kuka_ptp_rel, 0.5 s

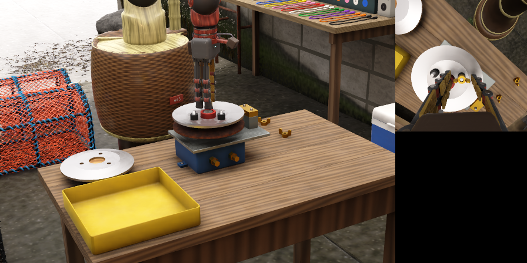R joints 20 22 30 82 0 46 133, 613 -206 171, 0 0 -100, -46 89 0, 51. Torso joints 263. Base. Camera 1846 -1271 727, -71 59 -37, 65 76 -4

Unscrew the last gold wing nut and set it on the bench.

PTP_REL {A1 0.10, A2 0.21, A3 -0.08, A4 -0.17, A5 0.23, A6 0.15, A7 30.90}
GRIP(8.9)
